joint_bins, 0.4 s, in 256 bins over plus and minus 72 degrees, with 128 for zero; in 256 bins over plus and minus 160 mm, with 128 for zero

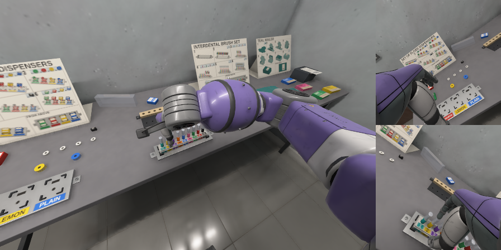R joints 100 43 -72 132 43 -97 79, 469 -91 101, 0 0 -100, 100 -1 0, 25, tips 15 19 124, 15 74 125, 6 44 74, -10 41 66. L joints 122 93 -46 125 96 -94 33, 379 359 322, 0 0 -100, -100 0 0, 96, tips 15 12 123, 21 -106 124, 4 -106 125, -13 -107 122. Torso joints 339. Base. Head -25 45. Camera 185 -35 441, 64 -31 -70, -43 -90 0

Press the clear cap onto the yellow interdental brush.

125 129 126 128 124 130 128 68 128 128 128 128 128 128 128 128 128 128 128 128 128 127 128 128 128 128 128 255 128 128 128 128 128 128 128 128 128 128 128 128 128 128 128 128 128 128
